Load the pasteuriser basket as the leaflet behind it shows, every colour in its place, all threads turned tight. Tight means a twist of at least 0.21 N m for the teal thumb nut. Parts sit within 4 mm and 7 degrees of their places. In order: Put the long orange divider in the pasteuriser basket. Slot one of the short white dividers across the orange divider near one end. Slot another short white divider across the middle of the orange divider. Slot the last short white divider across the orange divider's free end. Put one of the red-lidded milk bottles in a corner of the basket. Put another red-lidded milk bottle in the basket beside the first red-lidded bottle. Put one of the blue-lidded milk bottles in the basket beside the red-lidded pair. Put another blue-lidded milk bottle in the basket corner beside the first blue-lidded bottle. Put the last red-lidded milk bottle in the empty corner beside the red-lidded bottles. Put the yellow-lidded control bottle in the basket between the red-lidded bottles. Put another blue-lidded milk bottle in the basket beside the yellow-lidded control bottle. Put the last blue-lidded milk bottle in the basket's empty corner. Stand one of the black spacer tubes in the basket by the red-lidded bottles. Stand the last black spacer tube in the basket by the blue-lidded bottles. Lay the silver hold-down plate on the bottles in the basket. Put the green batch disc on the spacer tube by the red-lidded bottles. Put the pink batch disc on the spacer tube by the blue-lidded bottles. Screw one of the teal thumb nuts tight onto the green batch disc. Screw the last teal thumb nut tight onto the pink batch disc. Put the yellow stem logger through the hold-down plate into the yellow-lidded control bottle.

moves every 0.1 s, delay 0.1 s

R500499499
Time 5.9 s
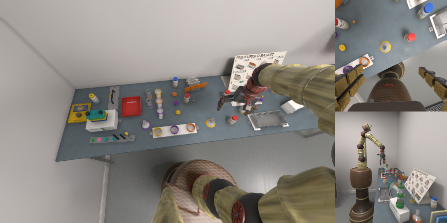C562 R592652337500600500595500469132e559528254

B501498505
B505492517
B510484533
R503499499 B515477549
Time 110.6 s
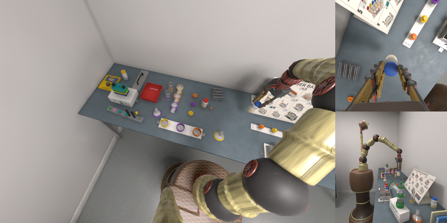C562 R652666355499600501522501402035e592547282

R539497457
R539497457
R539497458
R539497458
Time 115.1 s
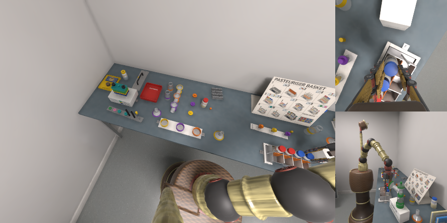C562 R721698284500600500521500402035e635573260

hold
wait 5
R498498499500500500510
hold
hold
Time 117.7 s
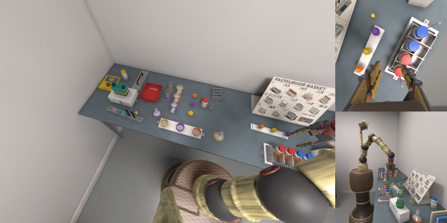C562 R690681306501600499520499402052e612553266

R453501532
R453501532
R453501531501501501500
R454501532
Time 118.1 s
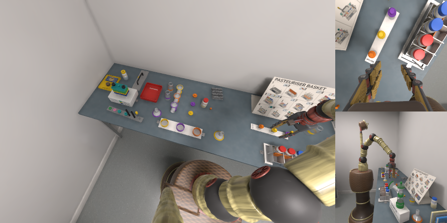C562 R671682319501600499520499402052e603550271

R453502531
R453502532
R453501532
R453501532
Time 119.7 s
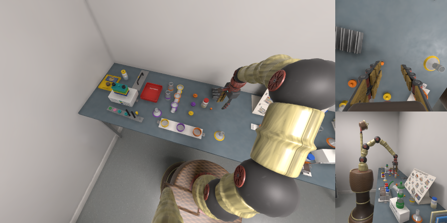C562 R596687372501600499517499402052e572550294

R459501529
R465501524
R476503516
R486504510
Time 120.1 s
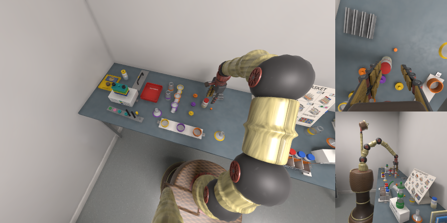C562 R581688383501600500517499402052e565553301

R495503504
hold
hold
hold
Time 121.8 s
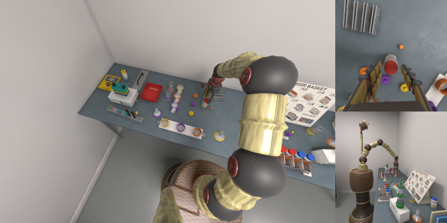C562 R578696386500600500517500401052e564558306

R500504498
hold
R501498499
hold
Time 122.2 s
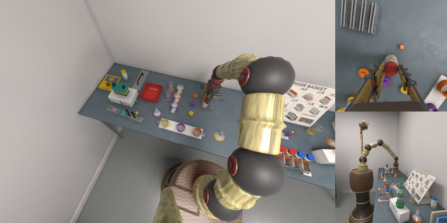C562 R578698386500600500517500401036e564559308

hold
R501498499500500500495
hold
hold
R500486499
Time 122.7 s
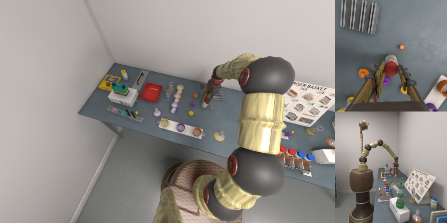C562 R578698386500600500517500401035e564559308

R501472498
R503456497
R506448492500498500500
R513446486500496500500
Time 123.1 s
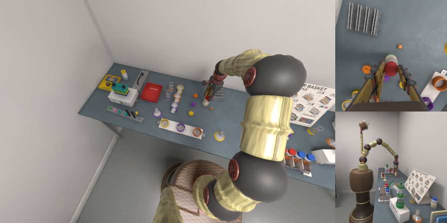C562 R578686386500600500517500401035e564555303

R521451478500493500500
R530464469500491500500
R536476463499489500500
R539487459499488500500
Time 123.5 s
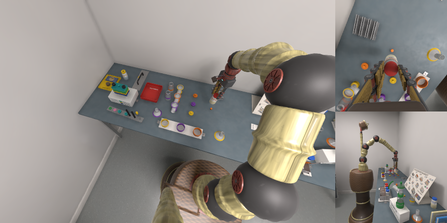C562 R588669377500600501528501404035e565545290

R540493458499487500500
R541497457499487500500
R541497457499487499500
R541497458500486499500
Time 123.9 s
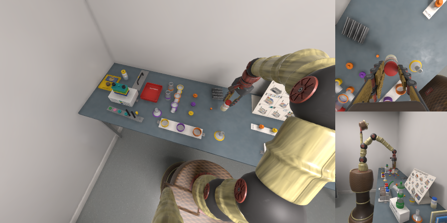C562 R603667360499600501544501410035e569540280

R541496458500486499500
R541497457499487499500
R541497457499487499500
R541497457499487499500
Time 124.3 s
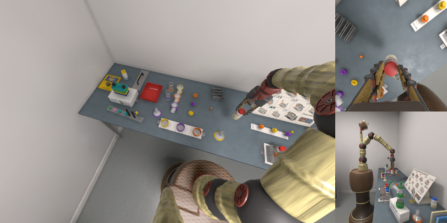C562 R620666344500600501561501420035e573537271

R541496458499487499500
R540497458499487499500
R540497458499487499500
R540497458499487499500
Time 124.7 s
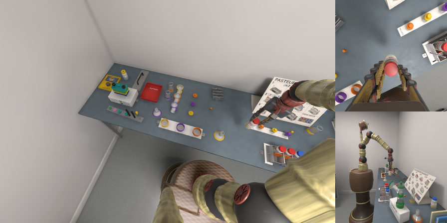C562 R636665327500600501574501433035e576536264

R540496458499487499500
R540496458500487499500
R541496458500487499500
R540497458499487499500
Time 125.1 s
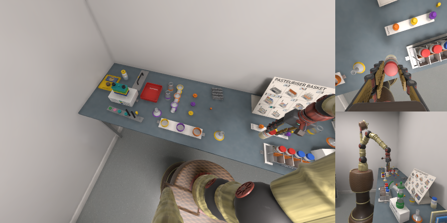C562 R653664310500600501585501448035e581536259

R540497458499487499500
R540498458499487499500
R540499458499487499500
R537508461499487499500
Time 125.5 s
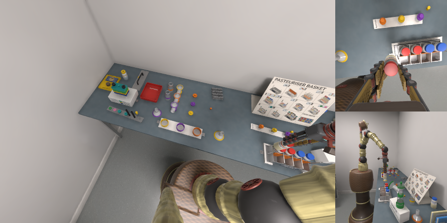C562 R669664293500600501593501464035e588538255

R532518466499489499500
R520531478499493499500
R509537490
R500533498
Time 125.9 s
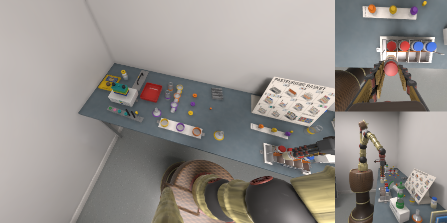C562 R680673282499600500597501477035e598542254

R498523500
R498511500
hold
hold
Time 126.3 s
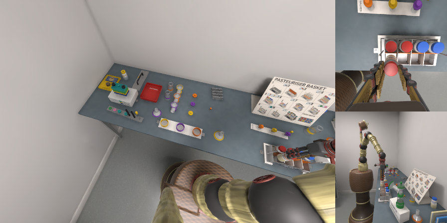C562 R680682282500600500597500477035e603546255

hold
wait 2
R498498500
R497498500
hold
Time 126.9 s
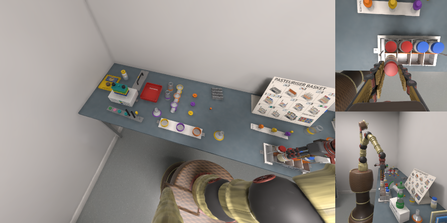C562 R680682282500600500597500477035e603546255

hold
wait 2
R498499499
R498501499501499500500
R498503499
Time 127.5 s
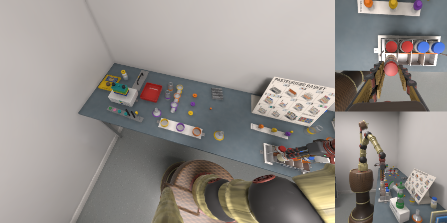C562 R680682282500600500597500477035e603546255

R499504499500500500500
R499504499
R499503499
R499503499
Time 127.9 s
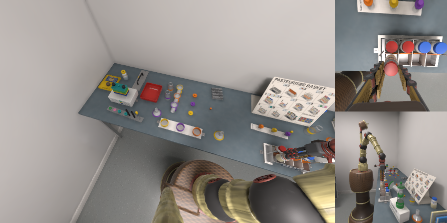C562 R680684282500600500597500477035e604547256

R498503499
R498504500
R499504500
R499504499
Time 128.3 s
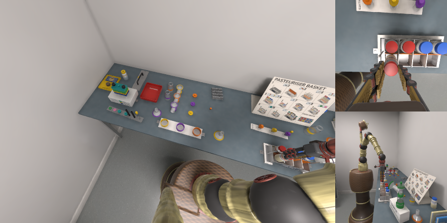C562 R680687282500600500597500477035e605548256

R499503499
R498503499
R499502499
hold
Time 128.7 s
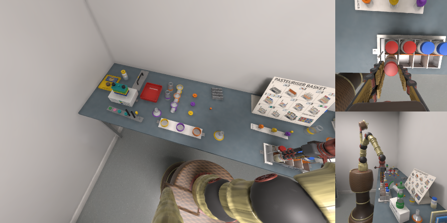C562 R680689282500600500597500477035e606549256

hold
R498498500
hold
hold
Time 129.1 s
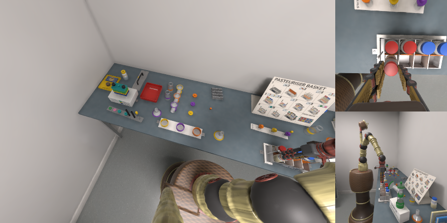C562 R680690282500600500597500477035e607549256

R499504499
R499511499
R499516499
R499514500
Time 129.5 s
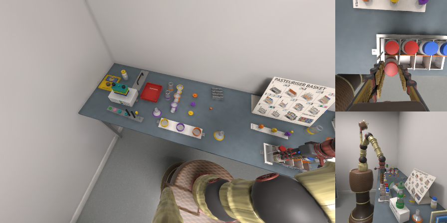C562 R680693282500600500597500477035e608550257

R498510499
R498506499
hold
hold
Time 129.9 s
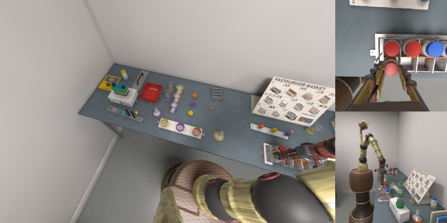C562 R680697282500600500597500477035e610553258

R499500499500500500510
hold
hold
hold
hold
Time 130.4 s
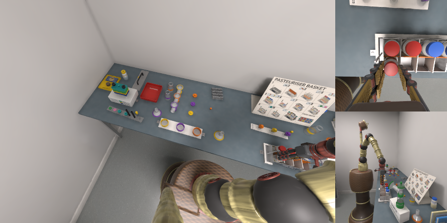C562 R680698282500600500597500477037e611553258

hold
hold
hold
hold
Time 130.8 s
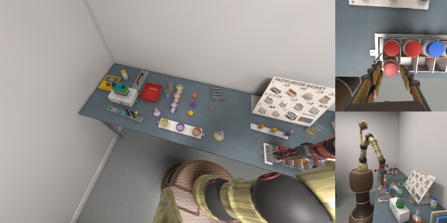C562 R680698282500600500597500477045e611553258

hold
R499486500
R496473502500500500507
R487463510
R473465519
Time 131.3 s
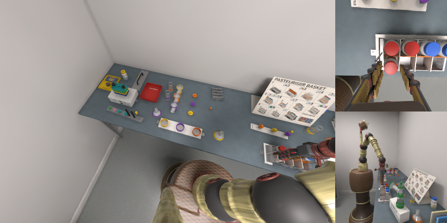C562 R680693282500600500597500477045e607550257

R464476530
R457490536
R455499538
R455500538
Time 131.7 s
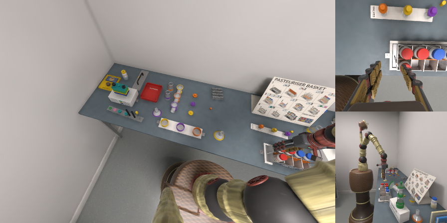C562 R665684295501600500597499477052e594543260

R454500537
R453500537
R454500538
R454500538
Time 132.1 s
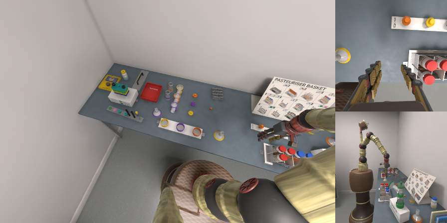C562 R649684309501600499597499477052e588542264

R454500538
R453500538
R454500538
R454500539
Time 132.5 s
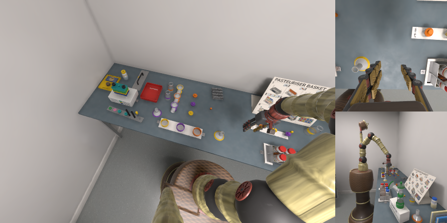C562 R631684324501600499597499477052e580541269

R454500539
R454501538
R455501538
R455500538
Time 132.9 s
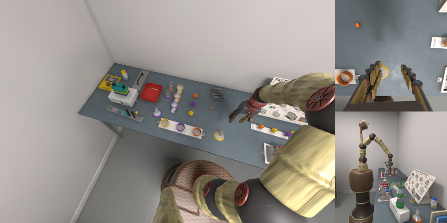C562 R612685340501600499597499477052e574542276

R455500539
R455500538
R455501538
R455500538
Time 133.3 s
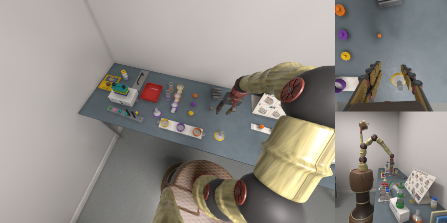C562 R594685356501600499597499477052e568544284

R455501538
R455500539
R456500539
R456500538
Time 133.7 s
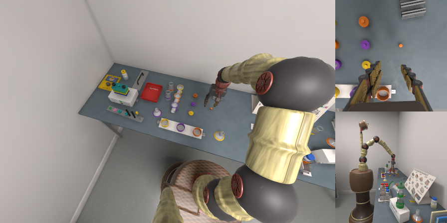C562 R576686371501600499597499477052e562548293

R456501538
R456500538
R456500538
R456500538
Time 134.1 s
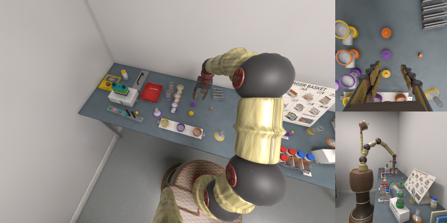C562 R557687387501600499597499477052e554553303

R456500537
R456500537
R456500537
R456500538
